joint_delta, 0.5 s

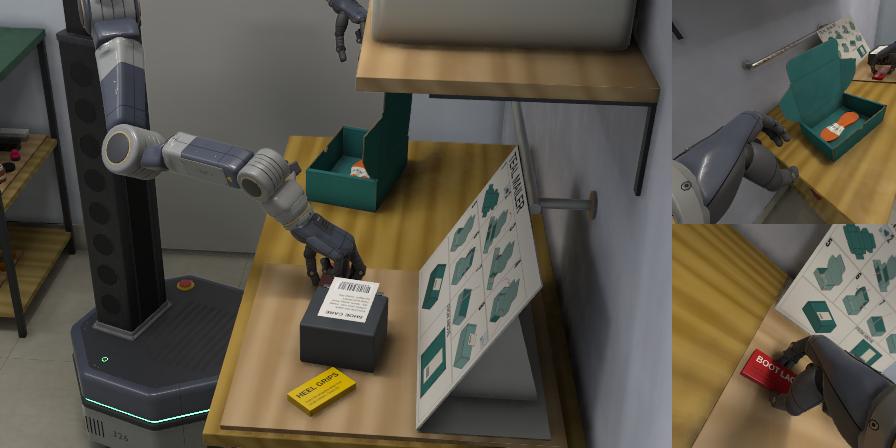R joints 44 51 -42 54 49 -62 -30, 634 -373 25, 1 0 -100, 96 27 1, 41, tips 15 18 124, 24 74 126, 7 75 125, -10 40 64, -21 39 58. L joints 103 76 -93 128 83 -44 18, 393 239 194, 13 -37 -92, -97 16 -20, 40, tips 15 -20 124, 24 -74 125, 6 -74 125, -10 -41 66, -21 -39 59. Torso joints 551. Base. Camera 1251 -1682 985, -37 78 -50, 90 43 1

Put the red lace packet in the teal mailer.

R506522507538496450529485t500503500i500499500m499499500r500500497l500501497 L501500500501501500499501t500500500i500500500m500499500l500500500 B500500500
